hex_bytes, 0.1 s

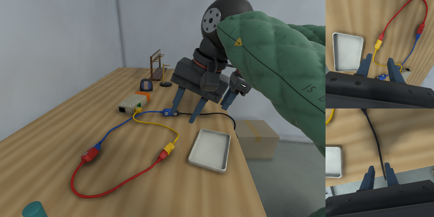R 239 292 600, -35 93 5, 17 1 98, 26. L 50 202 370, -30 94 17, -88 -34 34, 40. Camera 351, 0 46 89, 100 1 0

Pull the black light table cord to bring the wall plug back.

7F58078057FE7FB80DC2E800800800800800800A32
